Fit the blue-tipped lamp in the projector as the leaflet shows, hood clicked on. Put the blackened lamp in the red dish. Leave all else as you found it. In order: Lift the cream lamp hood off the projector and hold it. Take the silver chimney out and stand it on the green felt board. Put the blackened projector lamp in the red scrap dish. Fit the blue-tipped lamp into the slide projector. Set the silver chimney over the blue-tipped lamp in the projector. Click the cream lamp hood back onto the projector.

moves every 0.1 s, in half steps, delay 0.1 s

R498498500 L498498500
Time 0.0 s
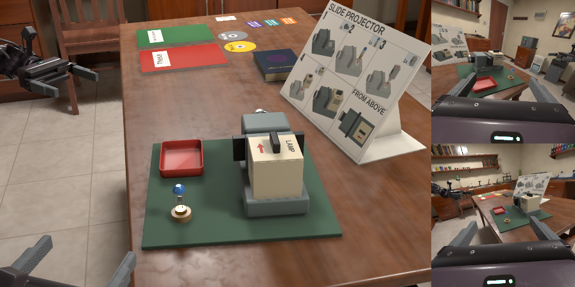C532 R454612369528507596596504472110e383537310 L420612503584507445446492416110e321536531

B503501499
B510503498
B519506496
B529509493
B537512491
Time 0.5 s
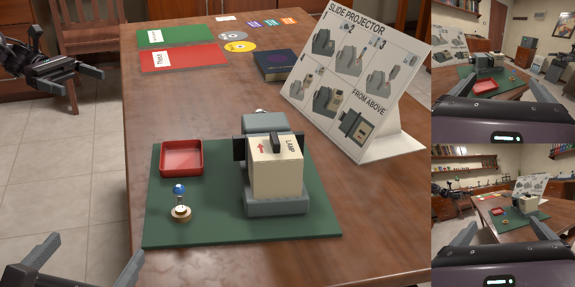C532 R458612370529507596596504471110e387537311 L425612504583507445445492417110e325536533

B544514490
B548515489
B551516488
B553516488
B552516488
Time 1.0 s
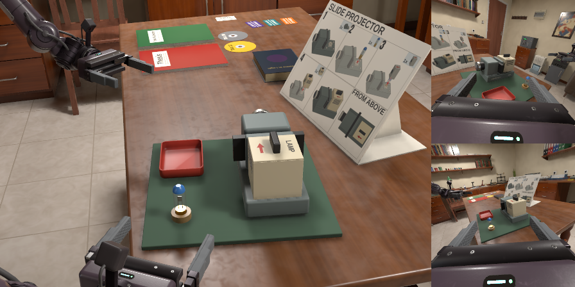C532 R482612377533507594594504467110e405537320 L454612512581507441442492419110e353536544

B549516488
B545515489
B540512491
B533510493
B524507495
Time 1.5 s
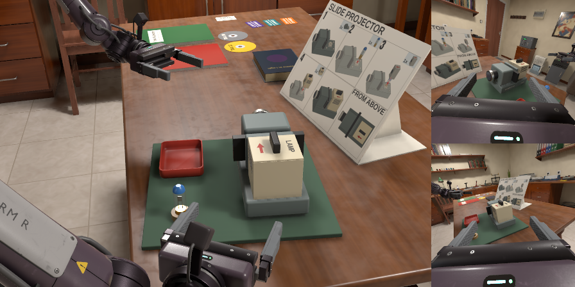C532 R505612383537507593593504463110e429537329 L484612519578507438438492422110e387536556

B514505496
hold
hold
hold
hold
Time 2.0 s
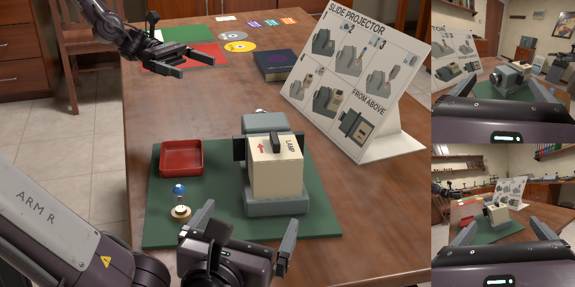C532 R507612383537507593593504462110e431537330 L487612519578507437438492422110e391536558

hold
hold
hold
hold
hold
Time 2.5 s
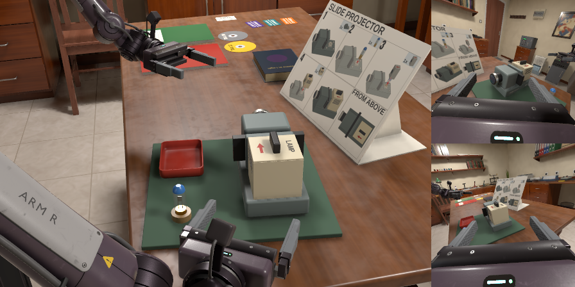C532 R508612383537507593593504462110e432537331 L488612519578507437438492422110e392536558

hold
R501498512496506504460 L510498497503496506460
R507498525493510509500 L523498493506492513460
R510498537489516513500 L533498492508488519460
R511498545486520518500 L539496491509486523460
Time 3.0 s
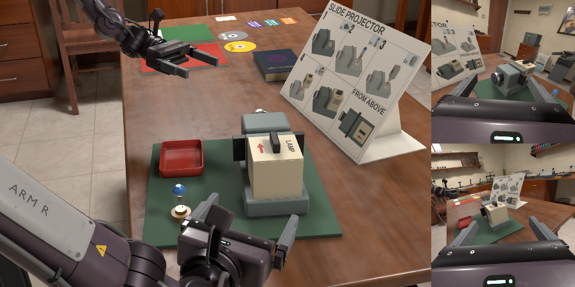C532 R509612386542512590590507457100e430536329 L491612518579514441442490419098e392534559

R510496551484522520500 L543494489511486525471
R510496551484522520500 L545496487511484527500
R512498549484524520500 L545494489511482529500
R512498549484524520500 L545494489511484529500
R512498549484522520500 L545494489511484527500
